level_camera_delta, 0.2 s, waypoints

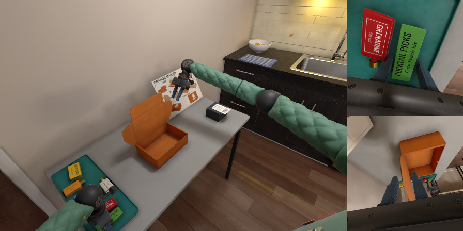R -11 587 951, -40 79 -46, 75 -1 -66, 29. L -314 796 311, 0 100 0, 73 0 -68, 52. Base. Camera 816, -2 61 79, 100 4 0

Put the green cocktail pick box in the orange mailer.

R500500500 L500500500500500500460 B500500500
